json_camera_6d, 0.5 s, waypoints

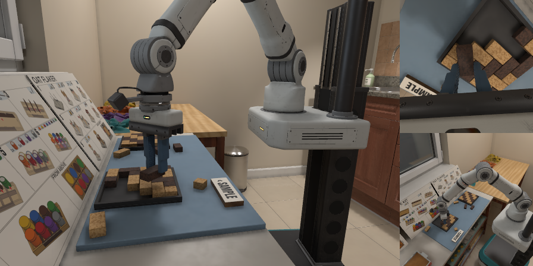R -93 69 558, -1 97 23, -83 -14 54, 24. Camera 278, 1 -97 -23
{"arm": {"position": [-0.093, 0.069, 0.558], "rotation": [-0.559, 0.182, -0.809, -0.829, -0.135, 0.542], "gripper": 0.024}}

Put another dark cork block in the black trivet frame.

{"arm": {"position": [-0.139, 0.067, 0.563], "rotation": [-0.832, 0.119, -0.542, -0.555, -0.197, 0.808], "gripper": 0.000}}
